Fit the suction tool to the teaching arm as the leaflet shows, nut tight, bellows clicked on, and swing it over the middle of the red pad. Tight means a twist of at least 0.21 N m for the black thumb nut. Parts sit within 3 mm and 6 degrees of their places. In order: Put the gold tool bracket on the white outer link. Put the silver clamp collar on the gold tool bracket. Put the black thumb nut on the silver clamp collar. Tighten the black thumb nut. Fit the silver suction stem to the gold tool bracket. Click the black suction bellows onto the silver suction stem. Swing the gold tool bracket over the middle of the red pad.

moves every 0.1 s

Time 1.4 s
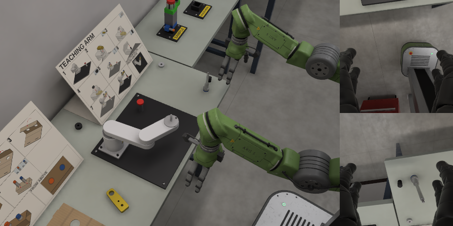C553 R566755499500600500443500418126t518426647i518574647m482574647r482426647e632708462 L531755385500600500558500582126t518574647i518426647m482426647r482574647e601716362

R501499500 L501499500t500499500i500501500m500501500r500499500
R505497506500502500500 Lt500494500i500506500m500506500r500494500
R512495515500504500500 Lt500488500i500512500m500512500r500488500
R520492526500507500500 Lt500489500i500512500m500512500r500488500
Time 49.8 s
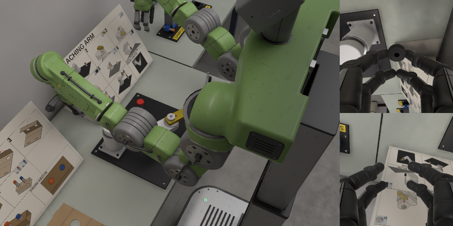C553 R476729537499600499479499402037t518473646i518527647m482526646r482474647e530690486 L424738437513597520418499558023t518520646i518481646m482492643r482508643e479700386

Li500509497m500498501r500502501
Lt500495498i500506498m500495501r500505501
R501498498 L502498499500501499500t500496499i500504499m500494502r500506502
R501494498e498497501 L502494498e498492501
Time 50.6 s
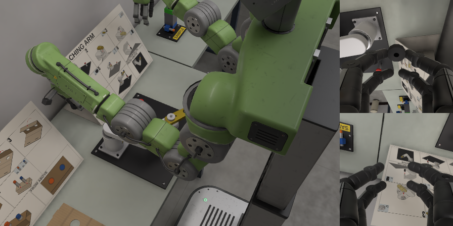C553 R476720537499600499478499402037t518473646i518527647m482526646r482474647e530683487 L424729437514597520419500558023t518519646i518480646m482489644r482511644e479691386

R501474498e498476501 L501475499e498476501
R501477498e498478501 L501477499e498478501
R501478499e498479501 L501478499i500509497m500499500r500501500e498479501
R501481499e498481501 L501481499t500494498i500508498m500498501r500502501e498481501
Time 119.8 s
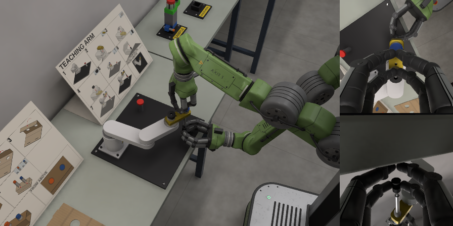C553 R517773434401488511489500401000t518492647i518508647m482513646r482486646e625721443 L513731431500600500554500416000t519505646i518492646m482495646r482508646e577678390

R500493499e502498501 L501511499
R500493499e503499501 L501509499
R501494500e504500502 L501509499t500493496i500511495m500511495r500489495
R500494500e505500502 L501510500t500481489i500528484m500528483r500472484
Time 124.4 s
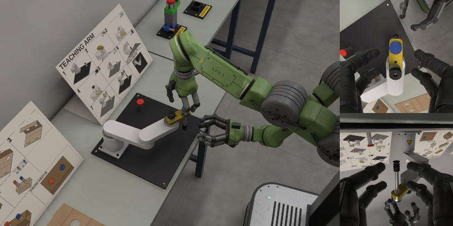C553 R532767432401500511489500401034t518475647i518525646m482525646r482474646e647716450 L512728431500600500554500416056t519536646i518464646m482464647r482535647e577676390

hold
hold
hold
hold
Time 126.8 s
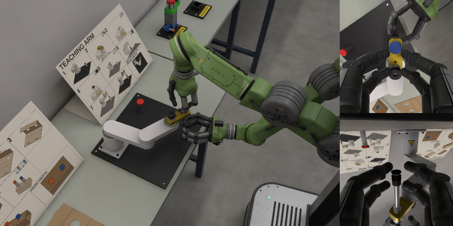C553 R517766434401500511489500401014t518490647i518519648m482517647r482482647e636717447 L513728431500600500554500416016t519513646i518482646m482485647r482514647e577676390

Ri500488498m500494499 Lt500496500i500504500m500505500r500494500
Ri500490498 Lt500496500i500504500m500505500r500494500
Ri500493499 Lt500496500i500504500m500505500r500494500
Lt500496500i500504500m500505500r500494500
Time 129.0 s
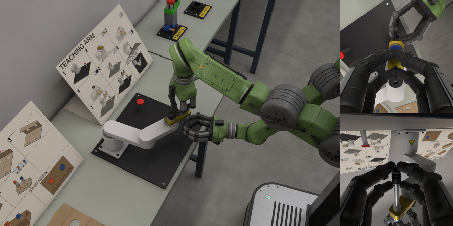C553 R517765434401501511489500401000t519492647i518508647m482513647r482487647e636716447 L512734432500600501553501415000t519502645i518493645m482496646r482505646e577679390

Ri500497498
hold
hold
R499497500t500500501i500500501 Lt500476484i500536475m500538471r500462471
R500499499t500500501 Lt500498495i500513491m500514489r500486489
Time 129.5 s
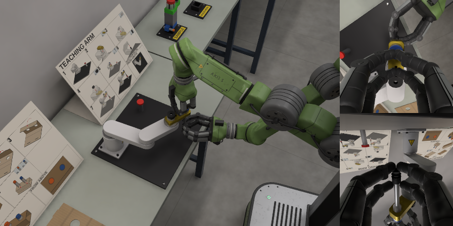C553 R517765434401500511489500401000t519492647i518508647m482513647r482487647e636716447 L512734432500600501553501415000t519502645i518493645m482495646r482505647e577679390

R500501500t500499500i500501500m500501500r500499500 Lt500522502i500483501m500481500r500519500
R501503500t500498499i500502499m500502500r500498500 L502507499t500529502i500471502m500469500r500531500
Rt500497499i500503499m500503500r500497500 L502498499t500531504i500471504
Rt500496500i500504500m500504500r500496500 L503491498t500530503i500472503e499499501
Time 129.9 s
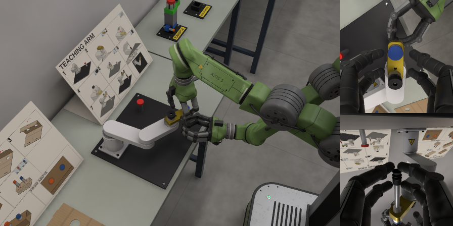C553 R516765434401499511489500401004t519490646i518510646m482515647r482485647e635717447 L512734431500600500554500416047t519532646i518469647m482468646r482532647e577680390

Rt500490500i500512500m500509500r500492500 L501481499t500510500i500490500m500493500r500507500
R504501500t500486500i500517500m500512500r500488500 L502481499t500501500i500498500
R511501499i500513500m500509500r500491500 L502487500t500496500
R520501498i500506500m500504500r500496500 Li500502500
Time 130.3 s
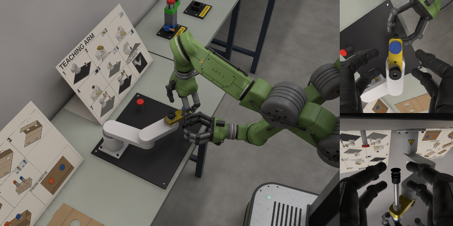C553 R519766434401500511489500401033t519476646i518525646m482526647r482474647e637717447 L513728431500600500554500416057t519537646i518463647m482465646r482535647e577677390

R527501497m500499500
R528499496m500499500r500501500
R526500497 L501499499
R521500497
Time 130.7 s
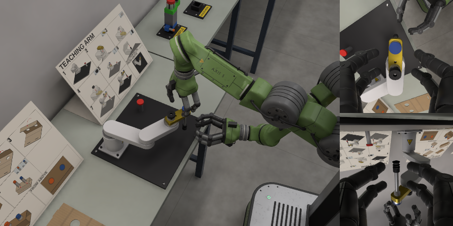C553 R530766432401500511489500401034t519475646i518525646m482525647r482475647e646716450 L513728431500600500554500416056t519536646i518464646m482465646r482535647e577677390

R512500498
hold
hold
hold
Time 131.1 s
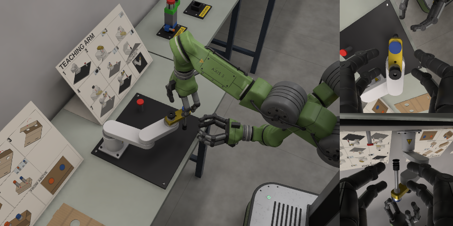C553 R532766432401500511489500401034t519475646i518525646m482525647r482475647e648716450 L513728431500600500554500416056t519536646i518464646m482465646r482535647e577677390

hold
hold
R503499500491500501500 L501489500
R505498501480500503500 L501481500
R507497502470500504500 L501485500e497495501
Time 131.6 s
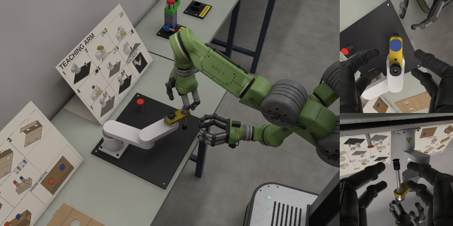C553 R532765432401500511489486402034t519475646i518525646m482525647r482475647e649717451 L512724431500600500554500416056t519536646i518464646m482465646r482535647e577675390

R509496503463500505500e509500504
R513494505460500505500 L501499499
R516492507466500504500
R517493507495500501500 L502500499
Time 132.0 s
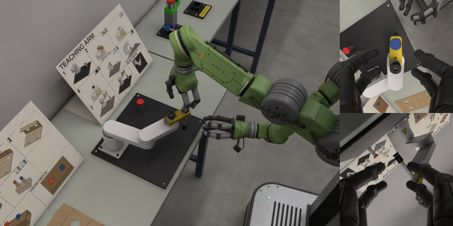C553 R537764435401501512491438422034t519475646i518525646m482525647r482475647e655716454 L512723431500600500554500416056t519536646i518464646m482465646r482535647e577675390

R516492507524500498500
R513494505539500496500
R509496503540500496500
R505497502533500497500
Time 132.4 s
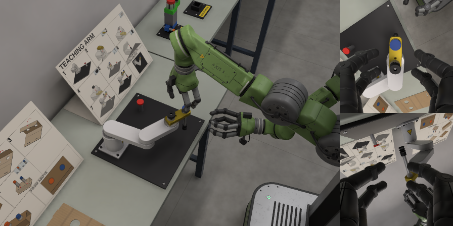C553 R542761437401500511489478403034t519475646i518525646m482525647r482475647e659713456 L513723431500600500554500416056t519536646i518464646m482465646r482535647e577674390

R504498501524500497500
R503499500513500498500
hold
hold
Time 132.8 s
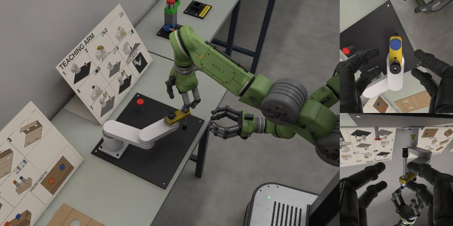C553 R543761438401500511489500401034t519475646i518525646m482525647r482475647e660712456 L513723431500600500554500416056t519536646i518464646m482465646r482535647e577674390

B501499500
B507494500
R500499500 B519486500
B532477500
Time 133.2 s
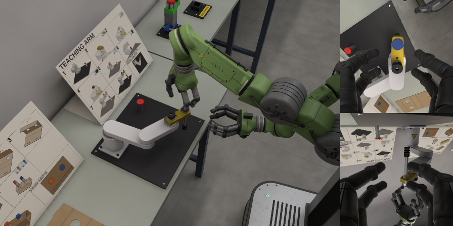C553 R542760440401500511489500401034t519475646i518525646m482525647r482475647e657712459 L511722433500600501554501416056t519536646i518464646m482465646r482535647e574675394

B540470500
R496503506499500500500 B542468500
B539471500
B530479500
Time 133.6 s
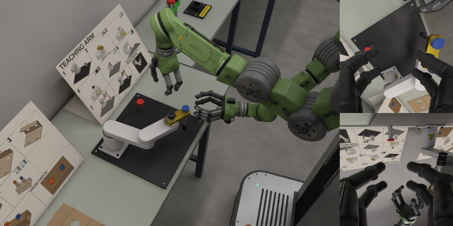C553 R527761459401500511489499401034t519475646i518525646m482525647r482475647e645712476 L497724453500600500554500416056t519536646i518464646m482465646r482535647e562674411

B516488500
hold
hold
hold
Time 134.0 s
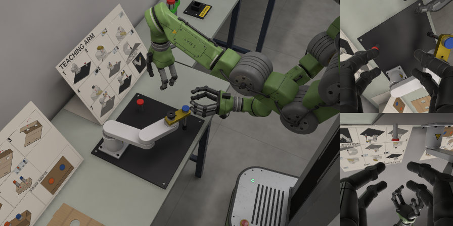C553 R526760461401499511489500401034t519475646i518525646m482525647r482475647e642712481 L495723455500600500554500416056t519536646i518464646m482465646r482535647e560675414

hold
hold
R496502505
hold
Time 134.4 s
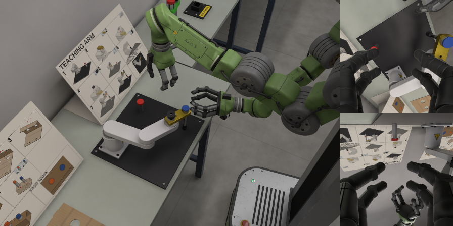C553 R525761462401500511489499401034t519475646i518525646m482525647r482475647e642712480 L495723456500600500554500416056t519536646i518464646m482465646r482535647e559674415

hold
hold
hold
L507500489
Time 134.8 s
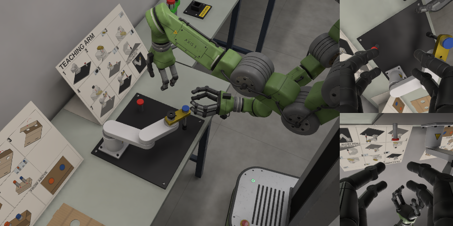C553 R526761462401500511489500401034t519475646i518525646m482525647r482475647e642712480 L495723455500600500554500416056t519536646i518464646m482465646r482535647e559675415

L512502480
L519503469
L524502461e526514474
L528503456
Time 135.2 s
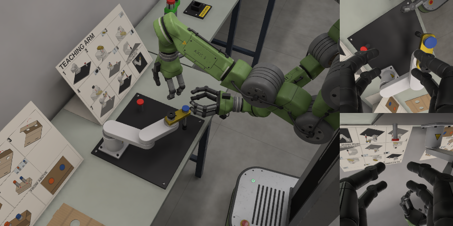C553 R525761462401500511489500401034t519475646i518525646m482525647r482475647e642712480 L502724444499600501554501416056t519536646i518464646m482465646r482535647e568679406

R502499499 L527504457
L520507467
L513512480
L505510491
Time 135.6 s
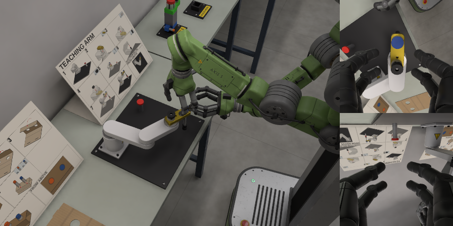C553 R526761462401500511489500401034t519475646i518525646m482525647r482475647e642713480 L511727430499600501554501416056t519536646i518464646m482465646r482535647e578685398

L502504497
hold
hold
Re497496499 L501508501
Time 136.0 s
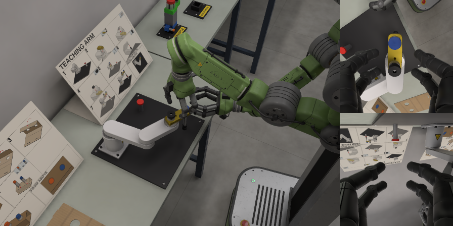C553 R525761462401500511489500401034t519475646i518525646m482525647r482475647e642712480 L511728430500600500554500416056t519536646i518464646m482465646r482535647e578686398

L501518503499499500500
L500522503
L500520501
L501518500
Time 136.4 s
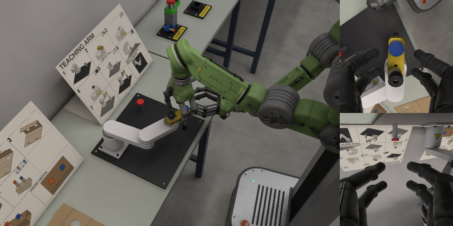C553 R525761462401500511489500401034t519475646i518525646m482525647r482475647e641712480 L511736431500600499554499416056t519536646i518464646m482465646r482535647e578690398

L501515499
L502509500
hold
L501500500
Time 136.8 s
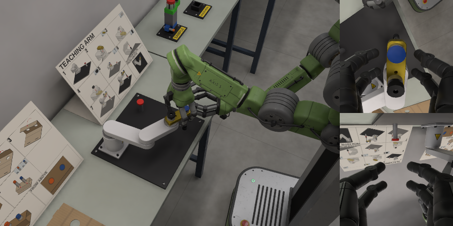C553 R526761462401500511489500401034t519475646i518525646m482525647r482475647e641711480 L511740431500600499554499416056t519536646i518464646m482465646r482535647e579692398

hold
Lt500497500i500503500m500502500r500497500
Lt500492500i500508500m500508500r500492500
Lt500488500i500512500m500512500r500488500
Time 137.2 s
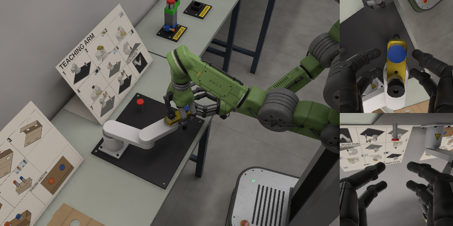C553 R525761462401500511489500401034t519475646i518525646m482525647r482475647e641712480 L511741431500600499554499416047t519531646i518468647m482469646r482531647e579692398

Lt500488500i500512500m500512500r500488500
Lr500493500
Lt500492498i500513497m500512497r500487497
Lt500482493i500527489m500528489r500472488
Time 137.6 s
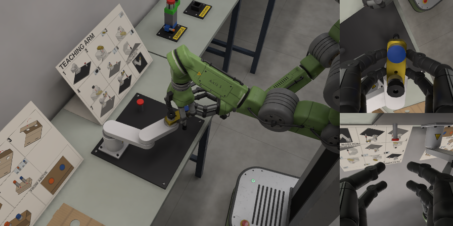C553 R526761462401500511489500401034t519475646i518525646m482525647r482475647e641712480 L511741431500600499554499416026t519521646i518479646m482477646r482523647e579692398

Lt500472485i500540477m500542476r500458476
L501499501500499500500t500471485i500540477m500543475r500457475
L497498510500493500500t500473486i500538478m500541476r500459476
L492498521501485500500r500459476
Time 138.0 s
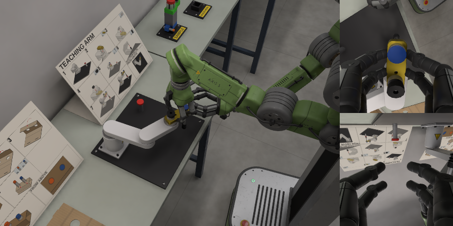C553 R526761462401500511489500401034t519475646i518525646m482525647r482475647e641712480 L510741433500600499560499420023t519520645i518481645m482478646r482522646e578692399

L487498528501480500500
L485498530500478501500t500472486i500538478r500458476
L482498530500477501500
L480498528501476501500
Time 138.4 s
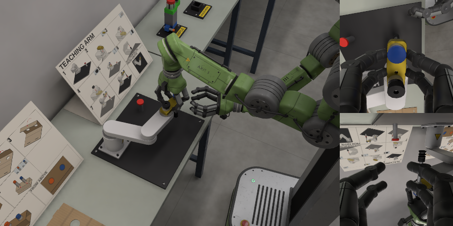C553 R526761462401500511489500401034t519475646i518525646m482525647r482475647e641712480 L503741445501600499582499443023t519520645i518481645m482479645r482522646e570687406

L479498526501476501500
L477498524501476501500
Re500499500 L475498521500476501500e474491518
L473498519500475501500
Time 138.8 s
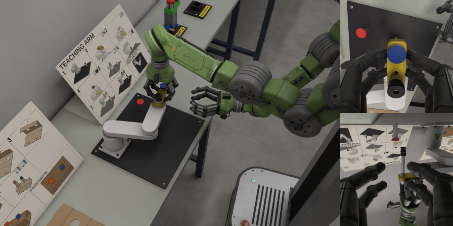C553 R526761462401500511489500401034t519475646i518525646m482525647r482475647e641711480 L493741455501600499597499475023t519520645i518481645m482479645r482522646e559682414

L472498517501475501500
L471498515501475501500
L472498511501477501500
L474497508501479501500
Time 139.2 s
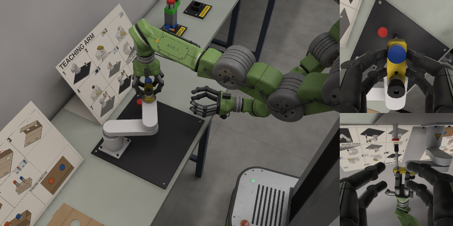C553 R526761462401500511489500401034t519475646i518525646m482525647r482475647e641711480 L481741461502600500599498511023t519520645i518481645m482479645r482522646e547674421

L478497506500482501500
L483498504500486502500
L490498502501492502500
L496497500501497501500
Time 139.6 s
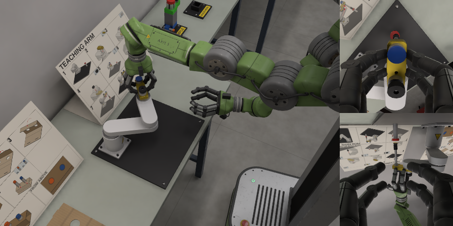C553 R525761462401500511489500401034t519475646i518525646m482525647r482475647e641711480 L475741463501600500596499528023t519520645i518481645m482479645r482522646e541668423

hold
hold
hold
L499498498500500501500e500503500
L499498498500499501500e499506500
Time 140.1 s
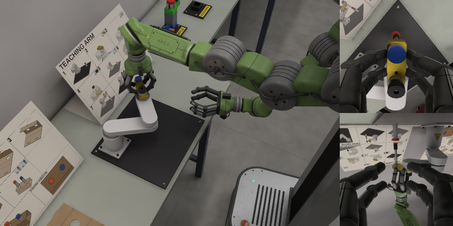C553 R526761462401500511489500401034t519475646i518525646m482525647r482475647e641711480 L475741463501600500596499529023t519520645i518481645m482479645r482522646e540668423

L499498498500499500500
hold
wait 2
L501498499t500485494i500521491m500523491r500476490
L501498500t500501500i500501500m500501500r500499500
